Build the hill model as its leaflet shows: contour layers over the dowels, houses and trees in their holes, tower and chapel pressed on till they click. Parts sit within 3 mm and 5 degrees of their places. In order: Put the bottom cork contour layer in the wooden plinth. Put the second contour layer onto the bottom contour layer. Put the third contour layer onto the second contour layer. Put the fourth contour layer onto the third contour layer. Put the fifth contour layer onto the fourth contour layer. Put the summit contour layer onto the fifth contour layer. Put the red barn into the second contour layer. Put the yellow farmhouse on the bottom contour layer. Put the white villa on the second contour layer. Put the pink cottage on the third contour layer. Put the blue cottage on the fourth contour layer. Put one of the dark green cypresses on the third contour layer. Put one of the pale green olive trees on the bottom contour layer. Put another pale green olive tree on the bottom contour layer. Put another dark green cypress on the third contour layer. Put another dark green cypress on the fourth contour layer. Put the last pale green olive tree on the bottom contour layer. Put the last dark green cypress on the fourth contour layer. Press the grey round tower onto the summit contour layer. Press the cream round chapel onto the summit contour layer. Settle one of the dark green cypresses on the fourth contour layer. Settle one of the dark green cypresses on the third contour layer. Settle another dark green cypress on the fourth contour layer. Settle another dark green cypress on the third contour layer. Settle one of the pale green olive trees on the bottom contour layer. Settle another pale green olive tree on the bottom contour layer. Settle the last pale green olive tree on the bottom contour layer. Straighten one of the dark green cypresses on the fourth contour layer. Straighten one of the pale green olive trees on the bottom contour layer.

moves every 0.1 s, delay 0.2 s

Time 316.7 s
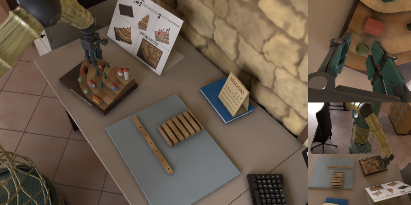C554 R424787521500600499453499412039e419646435

R500500500500500500481e503503499
hold
hold
hold
R499500500500500500496
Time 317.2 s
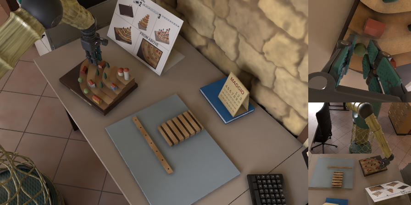C554 R425788521500600499453499412022e420646435

hold
R500500500500500500508
hold
hold
hold
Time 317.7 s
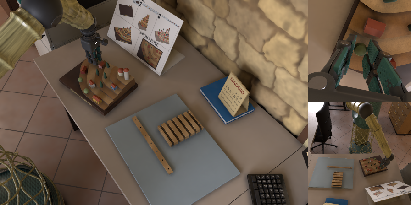C554 R425788521500600499453499412030e420646435

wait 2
R498499500500500501500
R497499501501500502500
R497500502502500502500
R496500502501500502500
R496499502501500502500
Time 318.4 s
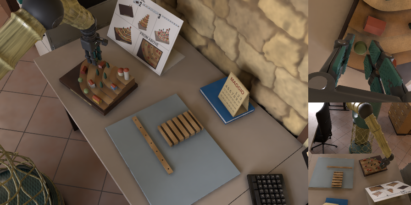C554 R423788522497600501453500412030e421647434

R497499502502500502500
hold
hold
R500500500500500500470
hold
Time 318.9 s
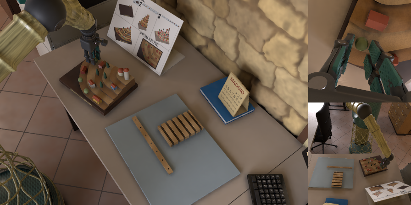C554 R422787522495600503453500412030e423647433

hold
R500499500
hold
hold
hold
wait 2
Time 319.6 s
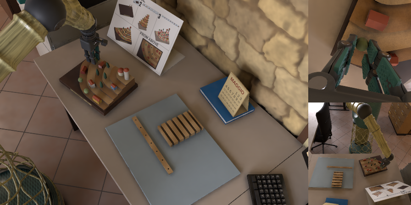C554 R422787522495600502453500412022e423647433

R499500501499500498500
R499501501497500496500
R498501501497500495500e488498510
R498501501497500495500e490499508
R498501500497500495500e492501507
R498501500497500495500e492502507
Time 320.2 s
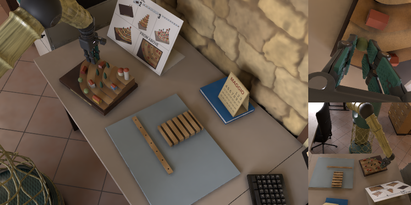C554 R422788523501600499453500412022e418646437

R498501501497500495500e492502507
R498501501497500495500e493502506
hold
R499500500500500499510
R500500500500500500509
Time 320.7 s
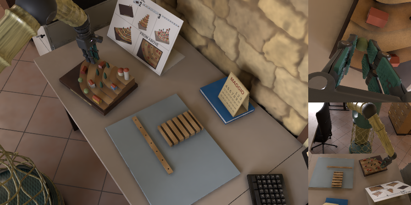C554 R421788523511599493453499412022e414647440

hold
hold
hold
hold
hold
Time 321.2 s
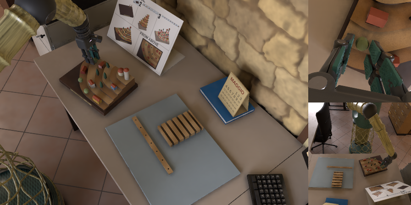C554 R421788523511599493453499412031e414647440

R499496500e504499497
R499491500e507498494
R500486500e510496490
R501481499500500500494e508492490
R504475497e503484490
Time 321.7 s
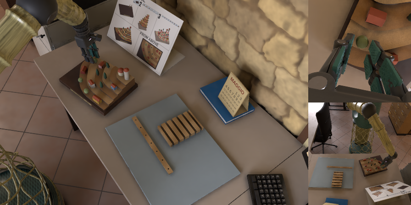C554 R421783523511599494453499412031e417646438

R507471495499500499500e501480489
R515470490498500498500e502479487
R523474485498500497500e503480486
R531483481497500496500e504485487
R535491479497500495500e505490489
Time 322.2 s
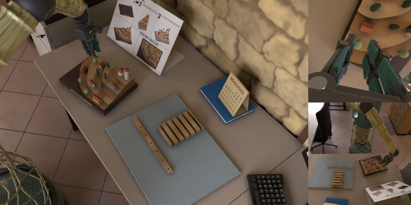C554 R428770519514599492453499412025e418635431

R532500479497500495500e506496492
R528507482497500495500e504500496
R520509487
R512508492499500498500
R505505497
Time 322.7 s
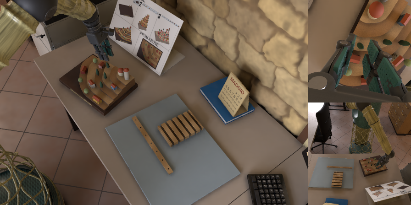C554 R445770509522597488453499412025e421634427

hold
hold
hold
R499501498502500498500
R498503496505500497500
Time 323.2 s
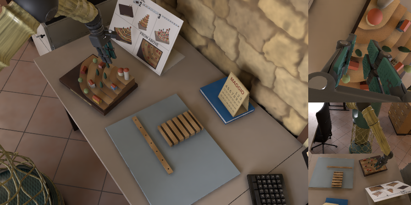C554 R445771509523597487453499412025e421634428

R498506496506500496500
R498509496506500496500
R499512497504500498500
R500514500502500499500e500506504
R501515501e502510505
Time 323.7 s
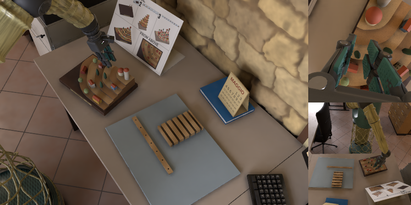C554 R445776507528596496453511412025e417631429

R501515501e502511505
R501511501
R500507501
hold
R499501500
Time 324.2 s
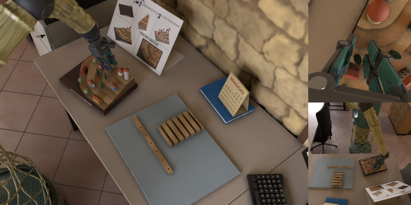C554 R445783507529596497453511412025e418636431

R500500500500500500475
hold
R500500500
hold
hold
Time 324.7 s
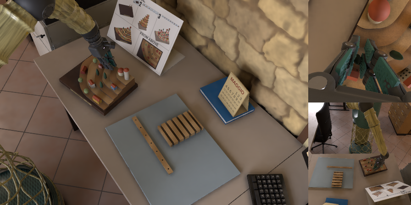C554 R445783507529596497453511412013e418636432

R500500501499500501500
R500500501497500502500
R500500500497500502500
R500500501497500502500
R501500501497500502500
R501500501497500502500
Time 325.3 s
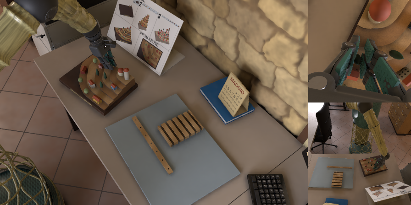C554 R445783508526596492453506412013e420638431

R501500501497500502500
R500500501497500502500
R500500500498500501500
R500500500499500500510
R500500500500500500509
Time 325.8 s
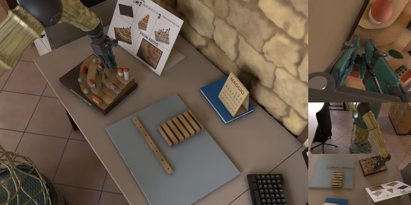C554 R445783508523597487453499412013e422641431

hold
hold
hold
hold
hold
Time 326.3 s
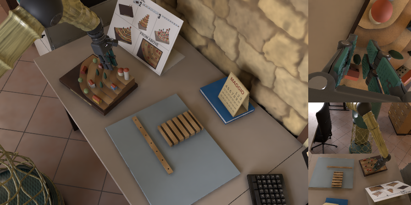C554 R446783508522597487453499412022e422641431

R500496500
R500491500
R500486500
R499482500e501489493
R499479499e500487492
R496480498500500500510e498485492
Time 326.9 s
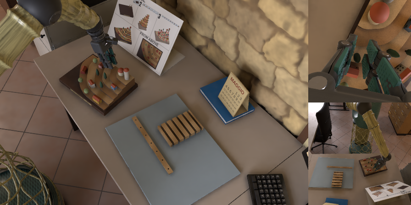C554 R445777508523597487453499412022e422638429

R488482495
R480487490500499500500
R470492484e488479497
R463497481499498500500e485479498
R460500480e482480501
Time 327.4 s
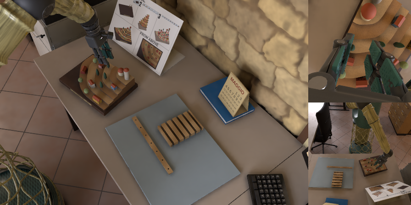C554 R439769504523597488454500411032e418627426

R460504480500498500500e481483503
R465510483e484490506
R472516486499499501500e496502505
R480521490499499501500e507512504
R488523493e506515506
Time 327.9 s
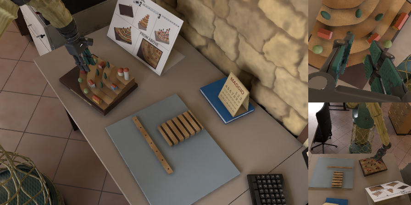C554 R419772494524596489457500410032e409620428

R492520496e501512508
R494513498e499508507
R497507499
hold
hold
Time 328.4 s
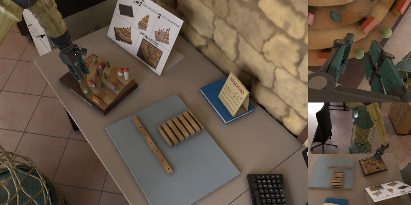C554 R413782491524596488458499409032e410626431

hold
R499499500
hold
hold
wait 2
R500501498502500501500
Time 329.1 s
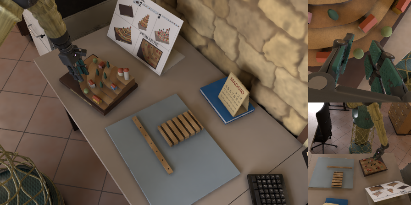C554 R413782491523597488458499409032e410626431

R500503496504500502500
R501506496505500503500
R502509497505500503500
R501511498504500502500
R500511499e502506502
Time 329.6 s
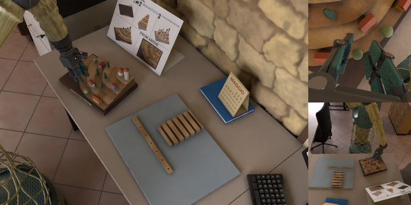C554 R413784489520598495458504410032e413626429

R499509500e502507503
R500506500
R500503500
hold
hold
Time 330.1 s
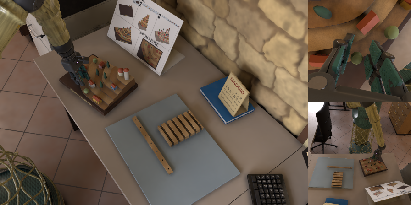C554 R413789489519598496458505410032e413628431

R500500500500500500468
hold
hold
hold
hold
hold
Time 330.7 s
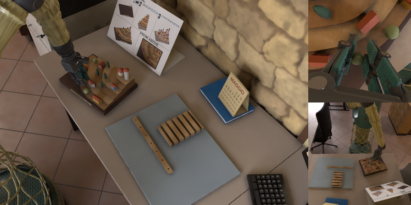C554 R413789489519598496458505410022e413628431

hold
R499500501498500499500
R499500501497500498500
R499500502497500498500
R499500501498500499500
R499500501498500499500
R499500501497500499500e500504502
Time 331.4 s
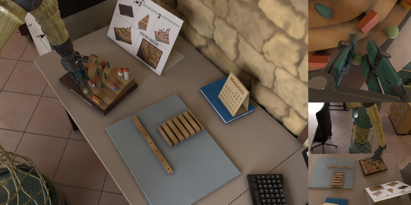C554 R413789490521597492458502409022e411629433

R499500501497500498500e505506500
R500500501498500499500
hold
R500500500500500500510
R500500500500500500509
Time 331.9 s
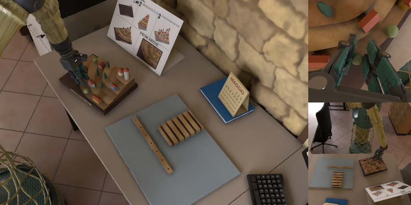C554 R413788490523597488458499409022e413631433

hold
R500500500
hold
hold
hold
